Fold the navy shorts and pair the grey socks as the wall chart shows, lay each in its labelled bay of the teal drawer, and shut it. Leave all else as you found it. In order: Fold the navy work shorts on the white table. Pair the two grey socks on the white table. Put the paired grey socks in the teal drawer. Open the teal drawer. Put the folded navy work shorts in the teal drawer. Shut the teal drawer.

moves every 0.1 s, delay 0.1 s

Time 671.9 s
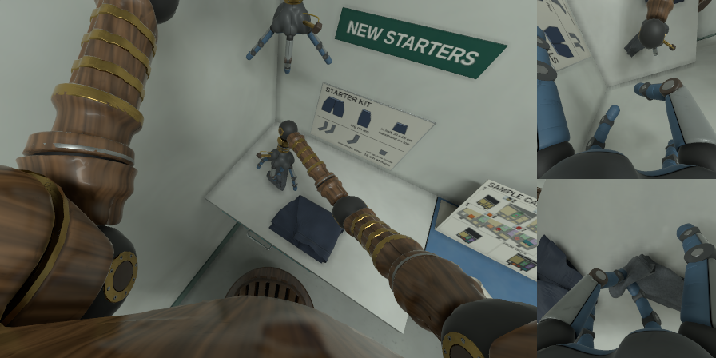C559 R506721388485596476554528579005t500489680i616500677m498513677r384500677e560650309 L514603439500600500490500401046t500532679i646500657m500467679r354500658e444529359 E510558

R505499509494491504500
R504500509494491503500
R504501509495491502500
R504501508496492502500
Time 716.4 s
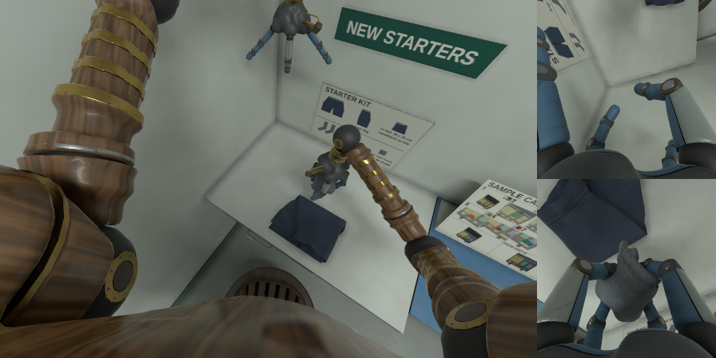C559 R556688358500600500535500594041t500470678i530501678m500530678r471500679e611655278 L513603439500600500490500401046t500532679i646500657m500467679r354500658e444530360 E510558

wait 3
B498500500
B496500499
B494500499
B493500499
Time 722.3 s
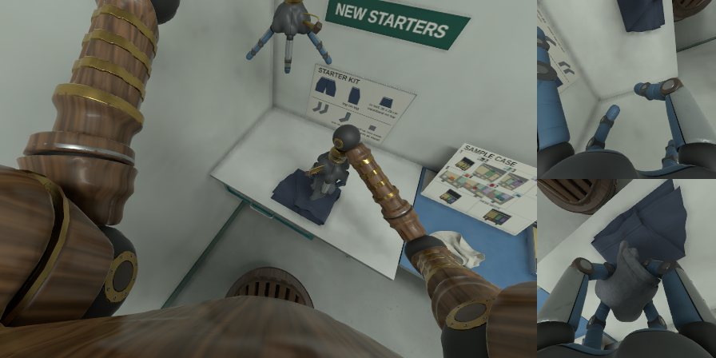C559 R556688358500600500535500594041t500470678i530501678m500530678r471500679e611655278 L514603439500600500490500401046t500532679i646500657m500467679r354500658e444530360 E510558

B496500500
hold
B499500500
hold
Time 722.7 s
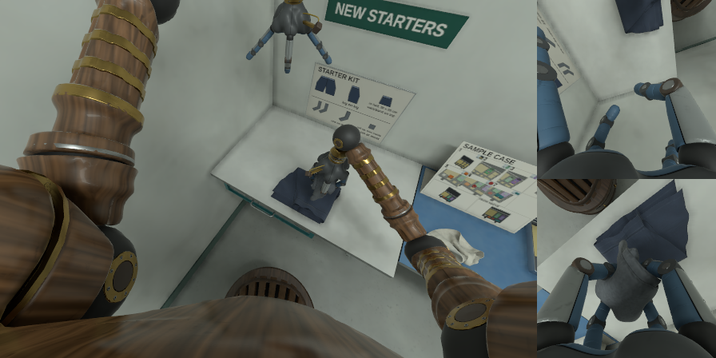C559 R556688359500600500535500594041t500470678i530501678m500530678r471500678e611655278 L513603439500600500490500401046t500532679i646500657m500467679r354500658e444530360 E510558

B498500499
B496500499
B494500499
B493500500
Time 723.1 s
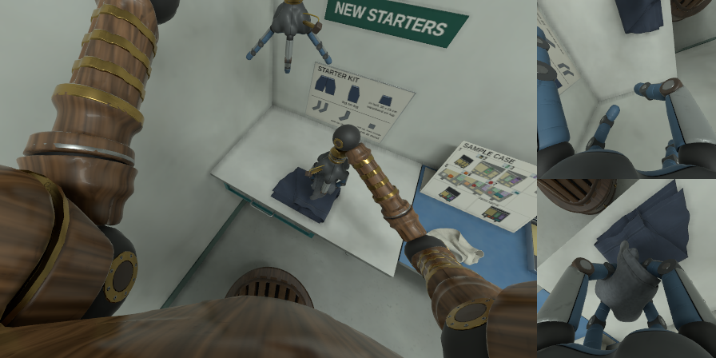C559 R556688358500600500535500594041t500470678i530501678m500530678r471500679e611655277 L513603438500600500489500401046t500532679i646500657m500467679r354500658e444529359 E510558

B492500499
B492500499
B491500499
B490500499
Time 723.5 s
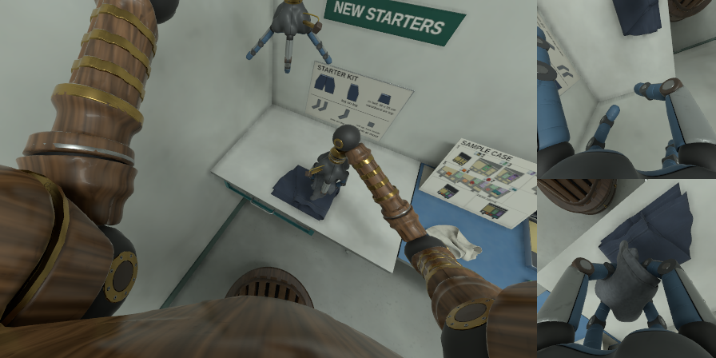C559 R556688358500600500535500594041t500470678i530501678m500530678r471500678e611655278 L514603439500600500489500401046t500532679i646500657m500467679r354500658e444529360 E510558

B490500498
B490500499
B490500499
B491500499
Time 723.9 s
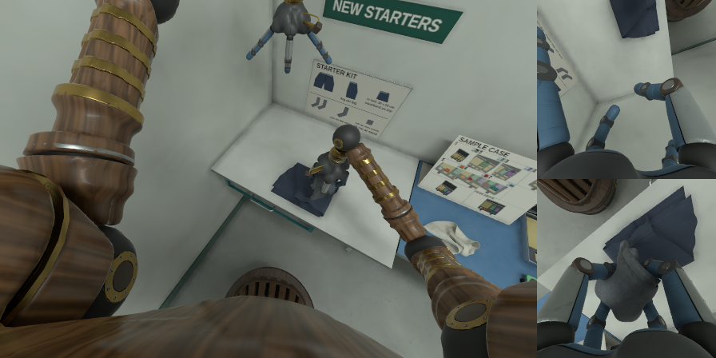C559 R556688358500600500535500594041t500470678i530501678m500530678r471500679e611655278 L514603439500600500489500401046t500532679i646500657m500467679r354500658e444529360 E510558

B492500499
B492500499
B493500499
B495500499
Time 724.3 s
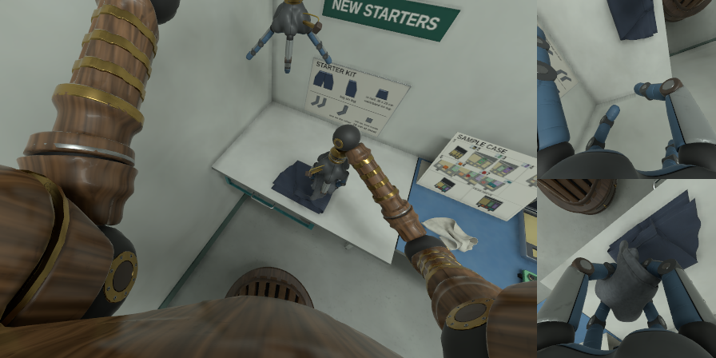C559 R556688358500600500535500594041t500470678i530501678m500530678r471500678e611655278 L513603439500600500490500401046t500532679i646500657m500467679r354500658e444530360 E510558

B496500499
hold
B499500500
B499500500
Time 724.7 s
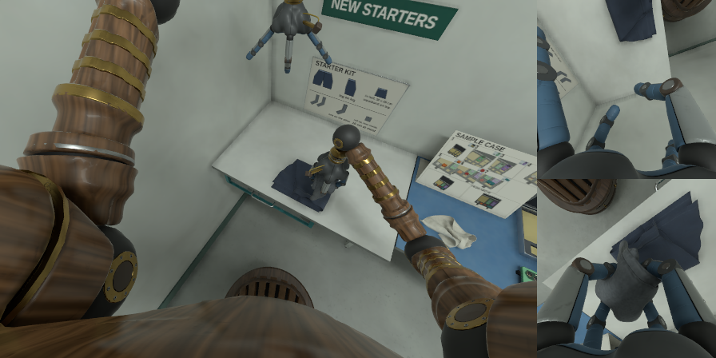C559 R556688359500600500535500594041t500470678i530501678m500530678r471500678e611655278 L514603439500600500490500401046t500532679i646500657m500467679r354500658e444530360 E510558

B498500500
B496500500
B495500499
B493500499
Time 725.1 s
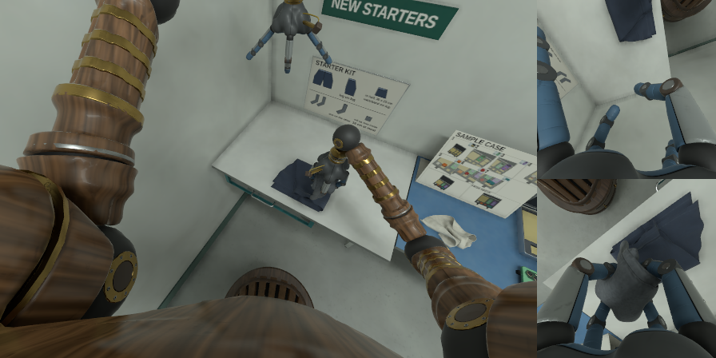C559 R556688358500600500535500594041t500470678i530501678m500530678r471500679e611655277 L513603439500600500490500401046t500532679i646500657m500467679r354500658e444529359 E510558

B492500499
B491500499
B491500499
B491500499
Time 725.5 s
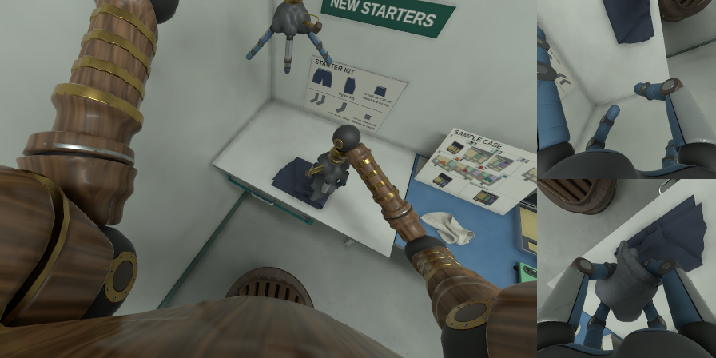C559 R556688358500600500535500594041t500470678i530501678m500530678r471500678e611655278 L513603439500600500490500401046t500532679i646500657m500467679r354500658e444529360 E510558

B490500499
B490500498
B490500498
B491500499
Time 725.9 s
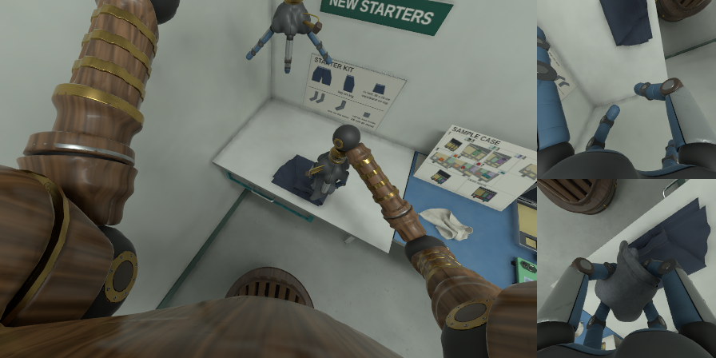C559 R556688358500600500535500594041t500470678i530501678m500530678r471500679e611655278 L513603439500600500490500401046t500532679i646500657m500467679r354500658e444530360 E510558

B491500499
B492500499
B494500499
B495500500
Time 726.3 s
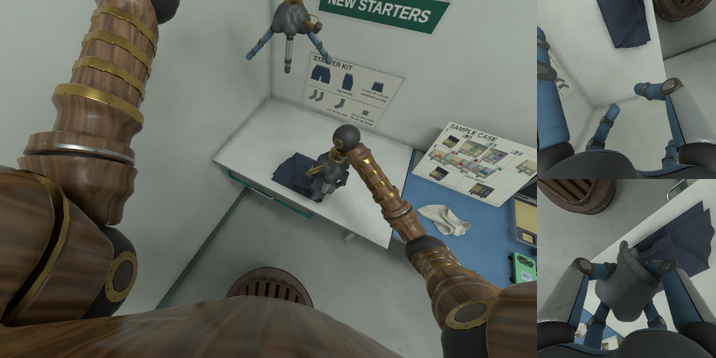C559 R556688358500600500535500594041t500470678i530501678m500530678r471500679e611655278 L514603439500600500490500401046t500532679i646500657m500467679r354500658e444530360 E510558

B496500500
B497500499
hold
B499501500
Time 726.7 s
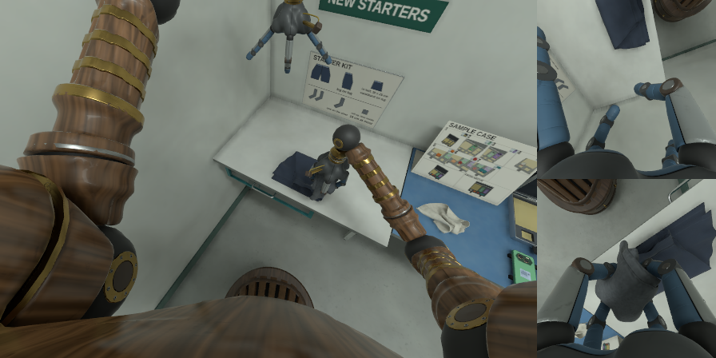C559 R556688358500600500535500594041t500470678i530501678m500530678r471500679e611655278 L514603439500600500490500401046t500532679i646500657m500467679r354500658e444530360 E510558

B497500500
B495500499
B493500499
B492500499
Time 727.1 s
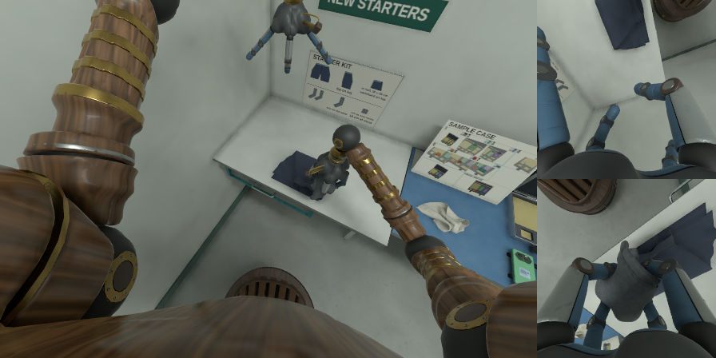C559 R556688358500600500535500594041t500470678i530501678m500530678r471500679e611655277 L513603439500600500490500401046t500532679i646500657m500467679r354500658e444529359 E510558

B491500499
B490500499
B491500499
B492500499
